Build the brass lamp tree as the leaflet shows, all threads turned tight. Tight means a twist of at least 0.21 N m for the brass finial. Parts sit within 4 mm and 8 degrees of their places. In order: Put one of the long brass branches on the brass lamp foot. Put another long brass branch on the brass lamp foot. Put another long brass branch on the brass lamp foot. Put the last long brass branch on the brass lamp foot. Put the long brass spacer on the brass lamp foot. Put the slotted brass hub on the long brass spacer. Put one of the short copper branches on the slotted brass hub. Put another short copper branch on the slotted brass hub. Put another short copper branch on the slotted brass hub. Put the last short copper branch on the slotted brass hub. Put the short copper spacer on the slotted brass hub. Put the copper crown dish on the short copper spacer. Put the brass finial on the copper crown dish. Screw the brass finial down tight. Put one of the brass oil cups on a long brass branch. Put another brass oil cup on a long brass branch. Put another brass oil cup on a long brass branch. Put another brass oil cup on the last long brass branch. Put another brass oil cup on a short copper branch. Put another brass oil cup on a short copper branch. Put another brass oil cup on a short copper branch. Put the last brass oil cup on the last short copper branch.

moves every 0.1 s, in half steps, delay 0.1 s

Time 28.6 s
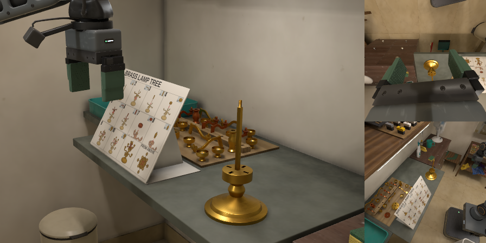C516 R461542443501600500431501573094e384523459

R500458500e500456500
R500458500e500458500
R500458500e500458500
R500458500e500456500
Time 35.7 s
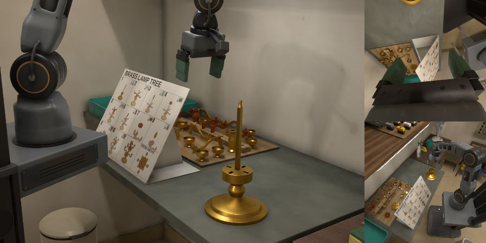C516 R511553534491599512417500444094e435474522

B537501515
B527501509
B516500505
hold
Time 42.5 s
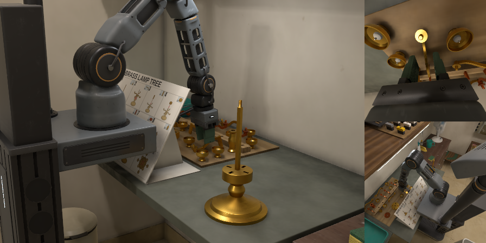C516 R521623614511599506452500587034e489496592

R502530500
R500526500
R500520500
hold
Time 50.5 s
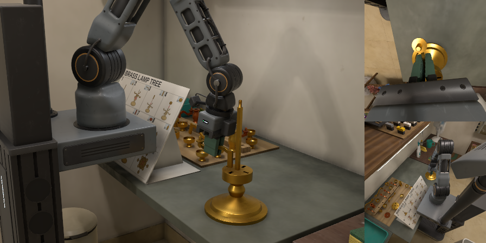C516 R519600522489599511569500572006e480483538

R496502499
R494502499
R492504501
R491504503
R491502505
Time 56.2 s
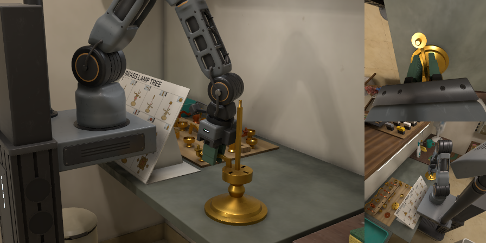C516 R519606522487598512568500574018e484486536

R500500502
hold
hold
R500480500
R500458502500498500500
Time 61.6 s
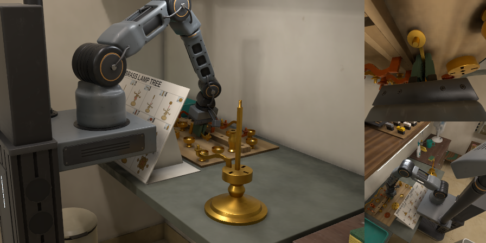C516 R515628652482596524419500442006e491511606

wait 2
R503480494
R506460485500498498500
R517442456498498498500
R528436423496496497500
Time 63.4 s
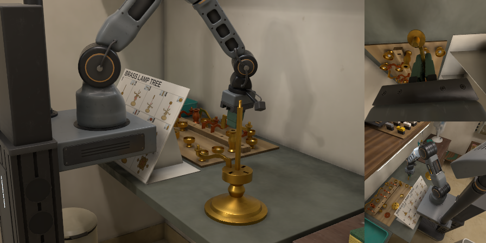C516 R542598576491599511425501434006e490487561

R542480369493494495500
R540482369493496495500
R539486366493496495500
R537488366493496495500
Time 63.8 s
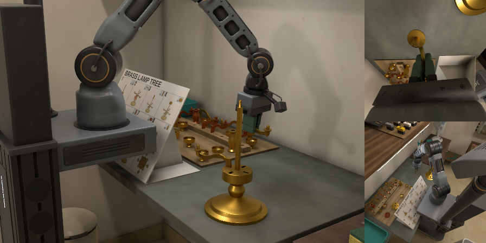C516 R551594549494600507427501431006e492488550

R535490366493496493500
R529496367495496493500
R522502368495496495500
R513508377495496495500
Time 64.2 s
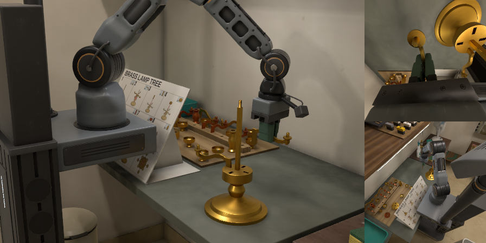C516 R557593521498600503429501429006e494493539

R500514407
R491518440496498497500
R492512471
R498506490
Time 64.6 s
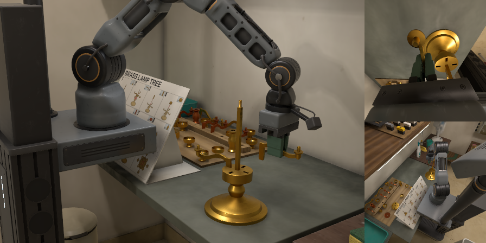C516 R557596504500600500431500428006e495496532

hold
hold
R480500487
R462502474
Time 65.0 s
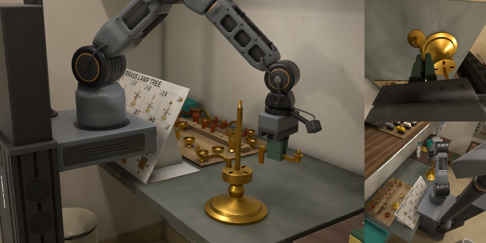C516 R557596504500600500431500428006e495495532

R451506466
R456512469500498500500
R472516482
R489518492
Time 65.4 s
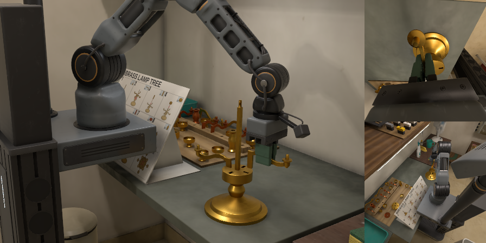C516 R547598497500600500431500427006e491494529

R498512500
hold
hold
hold
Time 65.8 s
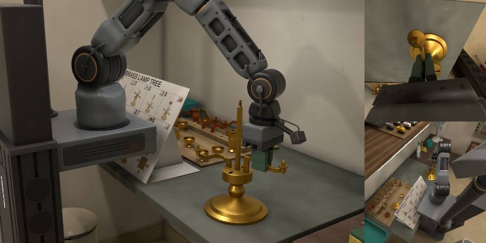C516 R547600497500600500431500427006e492495528

R502512500
R500524500
R500526500
R500518500500500500512
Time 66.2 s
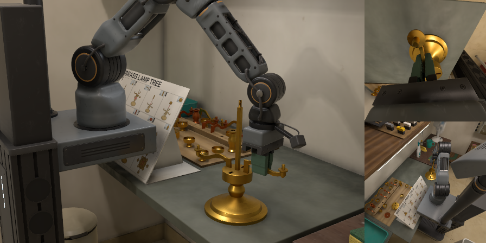C516 R547603497500600500431500427006e493496528

R500508500
hold
hold
hold
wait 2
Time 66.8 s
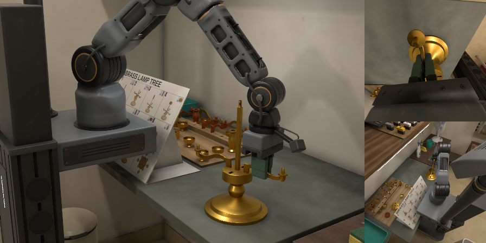C516 R547605497500600500431500427006e494497527

hold
hold
hold
R500480500
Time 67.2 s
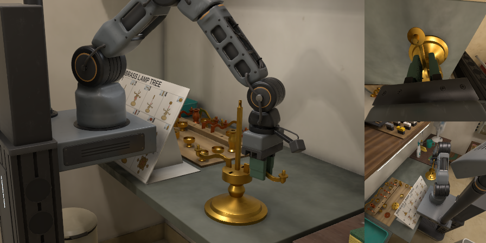C516 R547605497500600500431500427018e494497527

R502462500
R508452499
R514456502502502500508
R522460517
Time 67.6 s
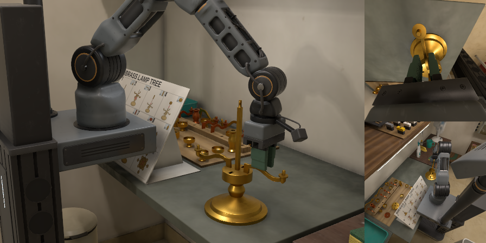C516 R548597497500600500431501427018e491494529

R522464542504502503500
R523468576506502503500
R522474607508502503500
R517484628508502503500
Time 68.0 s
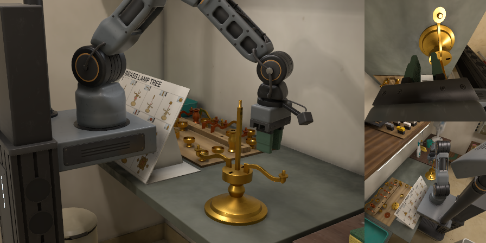C516 R553590511499600504430502429026e491490536

R511490637510502503500
R503498638510504503500
R499502639510504503500
R497504639510504503500
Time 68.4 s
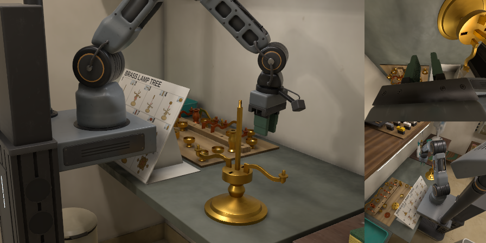C516 R554589536497600509429504430026e491488545

R495506639512504502500
R491508640512504504500
R488510642512502504500
R487512640510502503500
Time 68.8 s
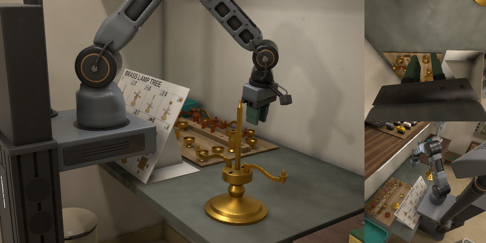C516 R553590569495598517427508432026e491487558

R485514639512504502500
R483516637512504502500
R481516637512504504500
R481518639512504504500
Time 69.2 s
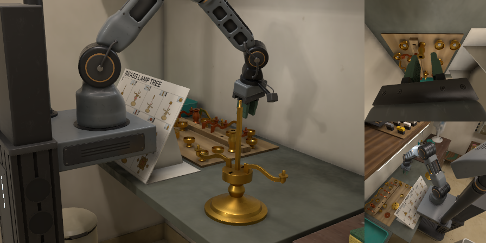C516 R549593598493597525425511435026e492489570

R479520636512504504500
R477520636512504502500
R475520636510504502500
R473520635510504502500
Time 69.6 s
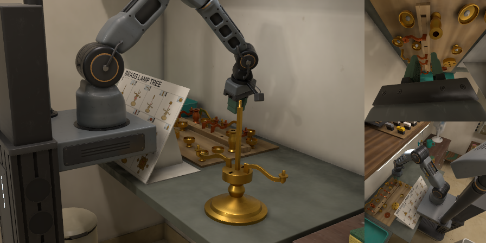C516 R544597626492595531423514438026e492494582

R473522635512504502500
R471524635512502502500
R471526635510502502500
R469528635510504502500
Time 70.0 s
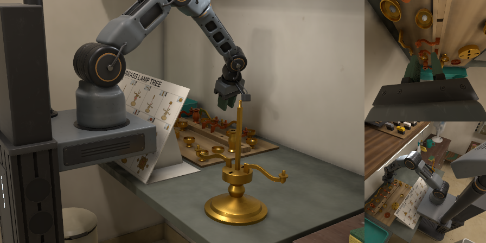C516 R539601651491592537422517440026e492499592

R467530635510504502500
R468532631510504502500
R468534631510504502500
R469536625510504502500
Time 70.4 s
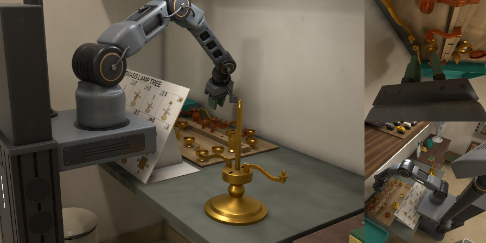C516 R531608682490589544420519443026e490514609

R470538615508502501500
R478536588506502501500
R489530561506502501500
R497516530
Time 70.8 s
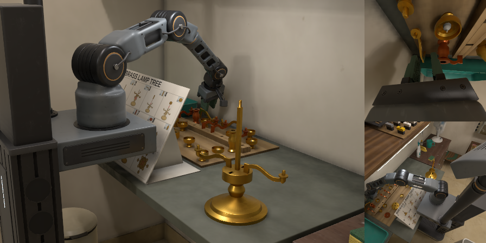C516 R526615701490587547419520445026e488530618

R500506510
hold
hold
R501504522
R500508540
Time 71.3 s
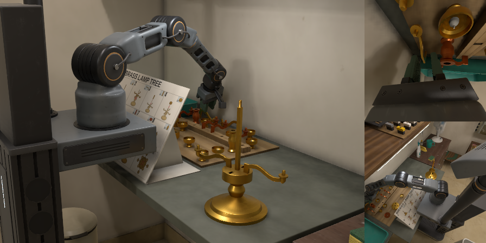C516 R526616702490587548419521446026e488533619

R497516544
R497520534
R499524520
R500530510
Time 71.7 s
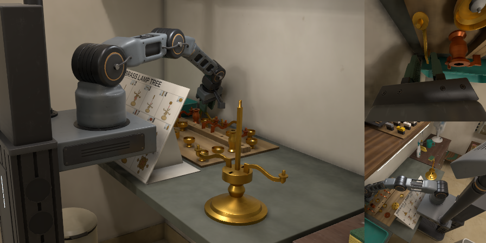C516 R526619711490587548419521446026e487545622

R499528504
R500522500
R500512500
hold
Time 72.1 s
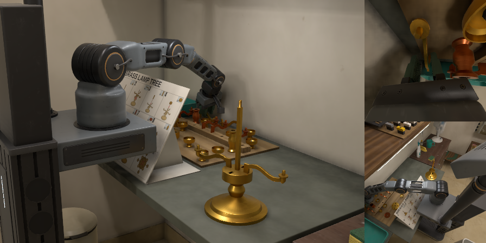C516 R526624711490587548419521446026e487551622

hold
R500498500500500500474
hold
hold
R500500500
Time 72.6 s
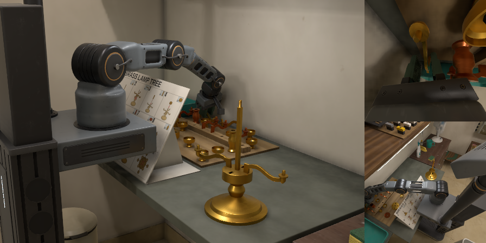C516 R526624711490587548419521446017e487551622

hold
hold
hold
hold
R500480500
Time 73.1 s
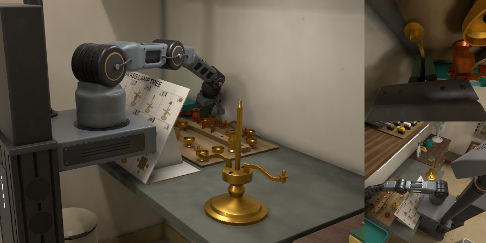C516 R526624711490587548419521446006e487551622

R503456496500502500500
R518436476498506500500
R536432451496510499500
R557434422496514499500
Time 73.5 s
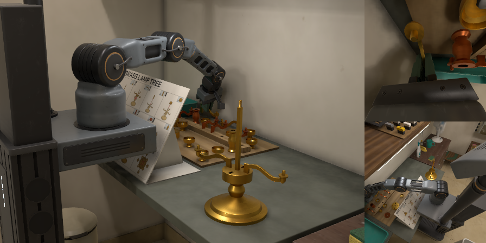C516 R527617710491587548418521447006e487542621

R568442401496516501500
R572450386494518501500
R571458383494518501500
R565462378494518501500
